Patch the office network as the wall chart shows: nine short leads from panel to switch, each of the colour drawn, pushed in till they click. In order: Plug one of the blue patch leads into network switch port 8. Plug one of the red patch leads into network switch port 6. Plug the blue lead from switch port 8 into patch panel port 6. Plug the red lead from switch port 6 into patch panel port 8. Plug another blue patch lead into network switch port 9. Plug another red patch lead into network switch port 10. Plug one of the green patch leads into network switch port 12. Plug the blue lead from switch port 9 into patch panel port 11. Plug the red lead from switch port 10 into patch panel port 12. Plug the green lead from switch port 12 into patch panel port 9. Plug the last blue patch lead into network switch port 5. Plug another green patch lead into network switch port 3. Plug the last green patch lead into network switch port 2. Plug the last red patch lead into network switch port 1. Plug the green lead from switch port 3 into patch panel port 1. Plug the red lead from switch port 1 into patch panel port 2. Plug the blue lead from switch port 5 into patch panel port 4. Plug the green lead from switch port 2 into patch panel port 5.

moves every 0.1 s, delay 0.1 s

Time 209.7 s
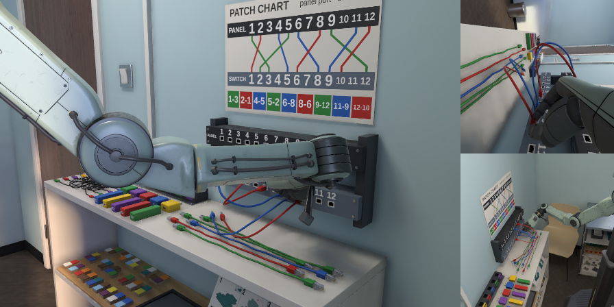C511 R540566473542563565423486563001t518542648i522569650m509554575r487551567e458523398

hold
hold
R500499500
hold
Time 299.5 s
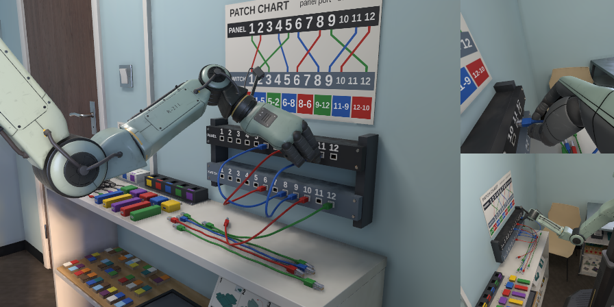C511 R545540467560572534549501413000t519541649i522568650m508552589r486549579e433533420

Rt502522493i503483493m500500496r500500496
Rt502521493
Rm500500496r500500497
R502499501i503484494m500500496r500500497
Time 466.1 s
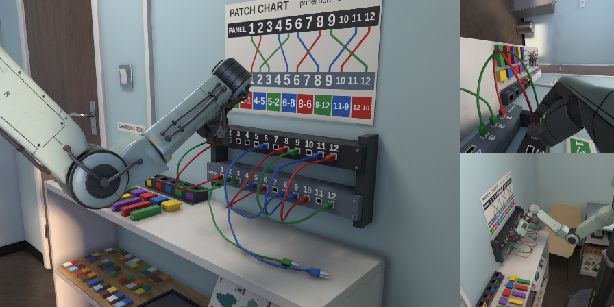C511 R494539517537565566413499549000t520542649i523564650m508552584r487549575e441538421

R504501507t504540481m500500496r500501497
R506501510500499499500t503537482m500500496r500501497
R509501512
R510501514i507463479m500500497r500501497
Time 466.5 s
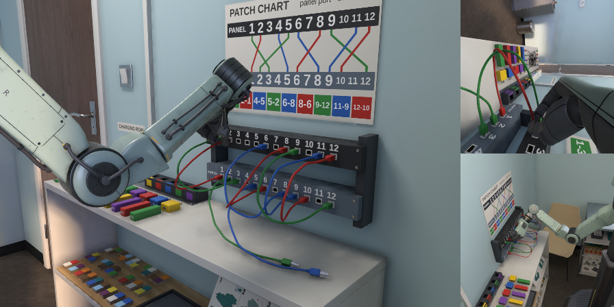C511 R495539518537565566413500549000t522546648i523564650m508552579r487549571e443536422

R511501514
R513503516m500501498r500501498
R513504515r500501498
hold
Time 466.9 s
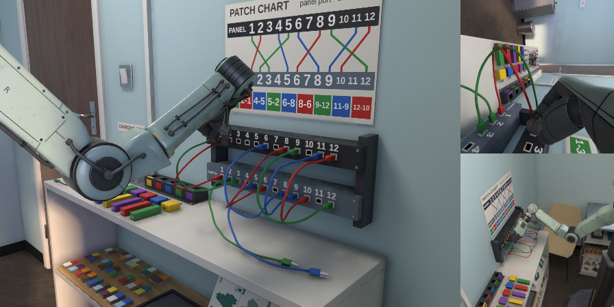C511 R496538519536566566412500548000t528549647i523565650m508553577r487551568e444535423

hold
R506502507t498529487i506466482r500500501
R501500501501500500500t494513495i502482492m500501504r500499505
R499500500t492495501i499503499m500499511r500499506
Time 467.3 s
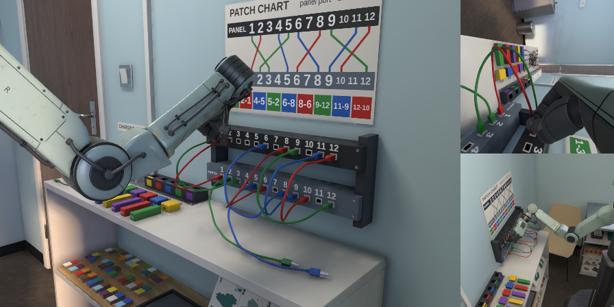C511 R495538519537566566413500549000t528549647i522564650m508553576r487551568e443536422

R499499499t492488501i498511500m500500508r500497509
R498495496t491487501i498512500m500500504r500498508
R497490492t492487501i499511500m500500503r500499506
R496487484500500499500t497495501i499504501m500500503
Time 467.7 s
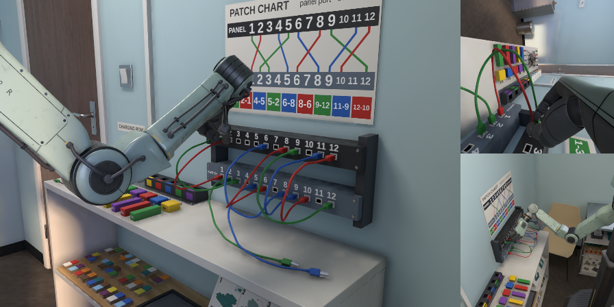C511 R495537517536565566413499549007t519538648i521575650m508553585r487548578e443537421

R497484475500501499500t501500501i500500501
R497486463502503499500m500500502
R497492452503504499500
R495501442504507498500t501501500
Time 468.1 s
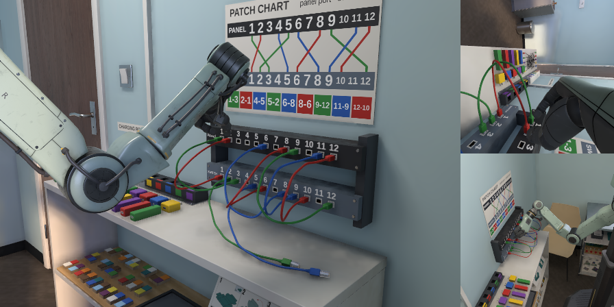C511 R493531504540563566414500551010t519536649i521576651m508553589r487548580e440542413

R495509436505510497500
R495516437507512497500
R496519441507514497500
R498524445507515497500
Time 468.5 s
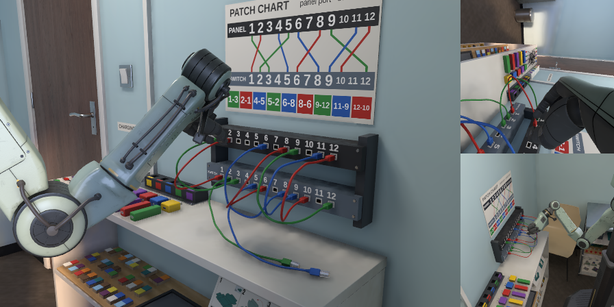C511 R492535477552556565423498564009t520536649i521576651m508553589r487548580e422554395

R503529450507516497500
R508534454507518497500
R515542457506521498500
R522549461505523498500
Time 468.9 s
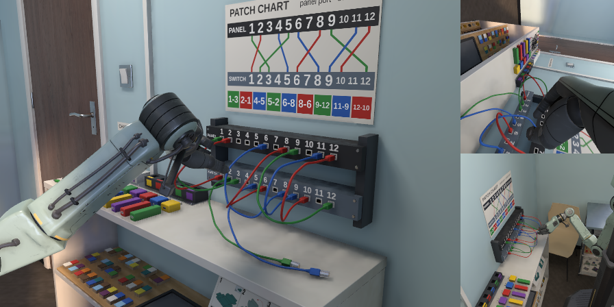C511 R494547456570547555441493581009t520536649i521576651m508553589r487548580e398559384

R530554467504524498500
R536555474502524499500
R542554480499523501500
R544549486498520502500
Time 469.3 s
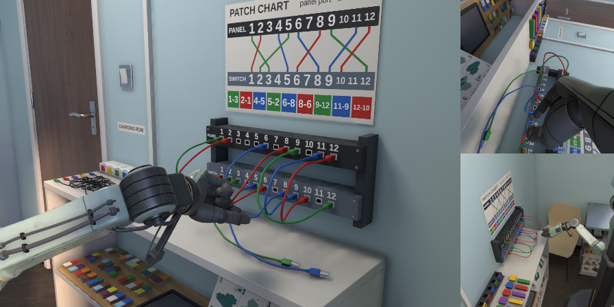C511 R507567443584543534468489594009t520536649i521576651m508553589r487548580e388559382

R545540492497517501500
R544529498497513501500
R538518504498508501500
R531509507499504501500
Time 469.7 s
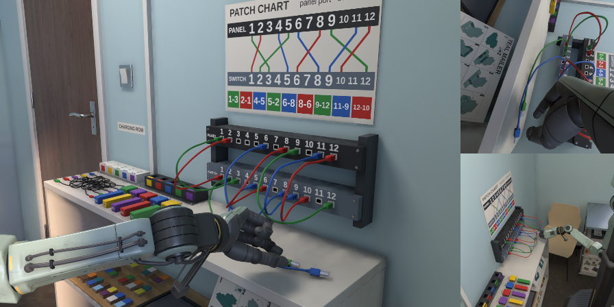C511 R529585438588546510493492599009t520536649i521576651m508553589r487548580e400559385

R521504507499502500500
R512501505
hold
hold
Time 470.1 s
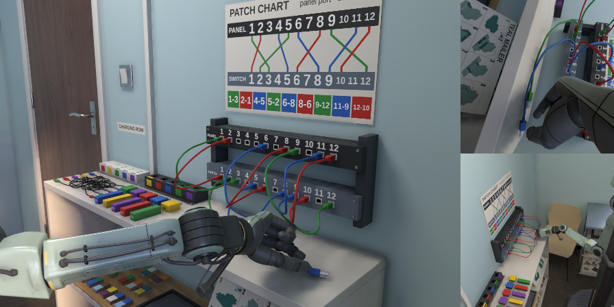C511 R536587440588546507496492600009t520536649i521576651m508553589r487548580e406558386

hold
hold
R502501501500504501500t500499500i500501500
R503502502500508501500t500498500i500502500
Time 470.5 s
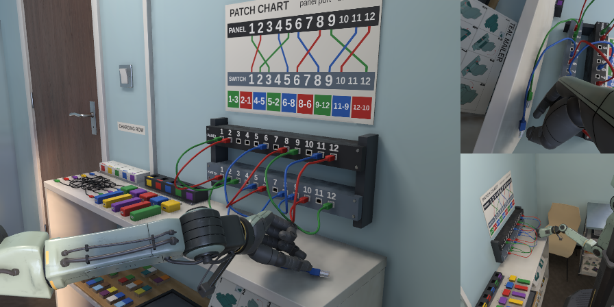C511 R536587440588546506497493600009t520536649i521576651m508553589r487548580e406558386

R503502504500510500500
R503502504500511500500
R503502504500512500500
R503502503499512500500
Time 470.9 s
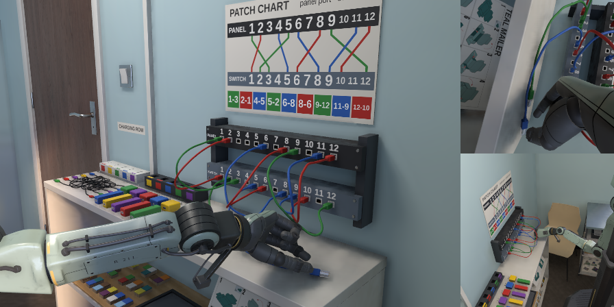C511 R538588441588547490515493599012t519534649i521578651m508553589r487548580e405558387

R503501503499511500500
R503501503500510500500
R503502503500510500500
R504503502500510500500
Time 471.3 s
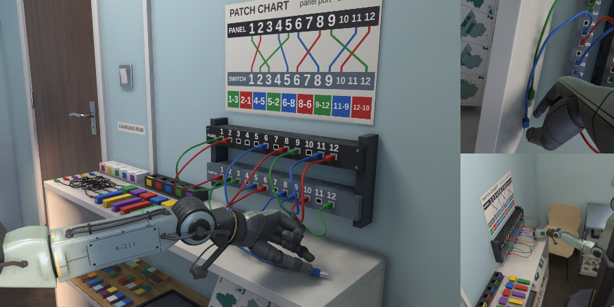C511 R539589442586547478528493596012t519534649i521578651m508553589r487548580e405558389

R506505502500510501500
R506507501500509501500
R505508500500505500500
R503509499500502500500
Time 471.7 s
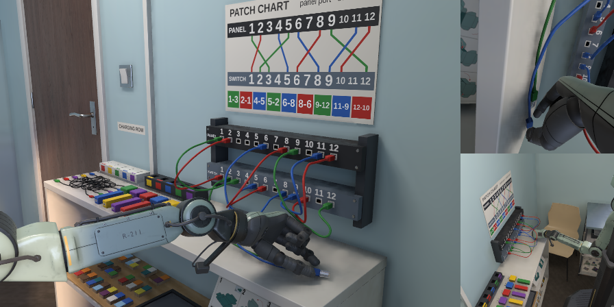C511 R542591442582547467541493591012t519534649i521578651m508553589r487548580e409557392

R501506499
R500504499
Rr500500501
hold
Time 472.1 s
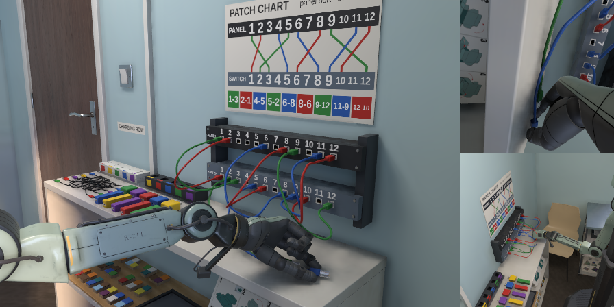C511 R542593442581547466542493591012t518535649i521578651m508553589r487548580e409557392

hold
Rt501504500i500496500
Rt501506500i500493500r500500499
hold
Rt501506500i501493500
Rt501506500i501493500
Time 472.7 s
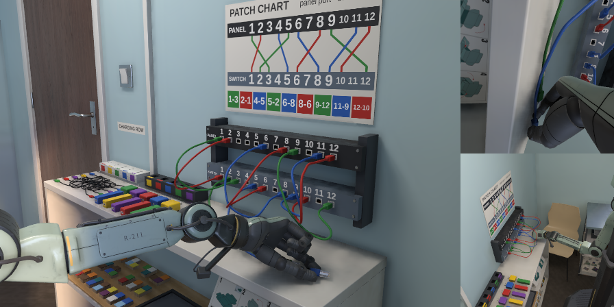C511 R542593442581547466542493591004t518539649i521572651m508553589r487548580e409557392

Rt501506500i501493500
Rt501504499i501494499
Rt502511497i502487496m500499498r500500498
Rt502517495i503482494m500499496r500500496
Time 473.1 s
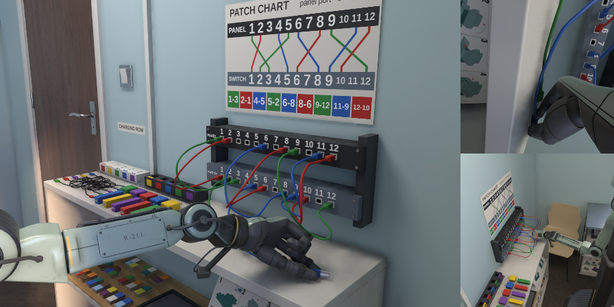C511 R542593442581547466542493591000t519541650i521568652m508553589r487548579e409557392

Rt502513497i502487496
Rt502511497i502489497m500500496r500500496
Rm500500496r500500497
Rt501510497i502489497m500500496r500500497
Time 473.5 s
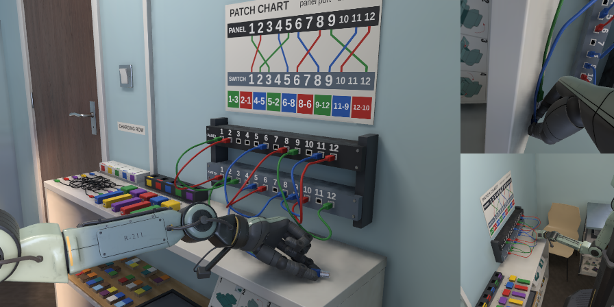C511 R542593442581547466542493591000t519542650i522567652m508552584r487548575e409557392

Rt501512497i502488496m500500496r500501497
Rt501513496i502486495m500500496r500501497
Rt501515496i502485495m500500496r500501497
Rt502513496i502486496m500501497r500501497
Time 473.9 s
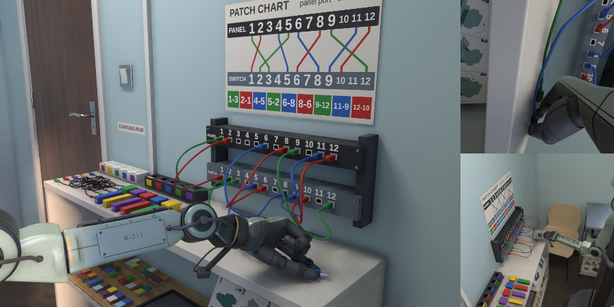C511 R542593442581547466542493591000t519542650i522567651m508552579r487549571e409557392

Rt502510497i502489497r500501498
Rm500501499r500502499
Rt501512497i502488496
R500500500t501515496i502486495
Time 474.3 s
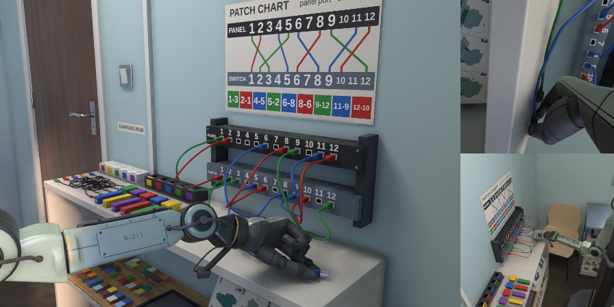C511 R542593442581547466542493591000t519542649i522567652m508553577r487551568e409557392

R500499500t502516496i503484495r500500499
R498496500t502514496i503486496m500501499
R492494500t501510497i501489497
R484492500t501511497i501489497m500500501r500500501
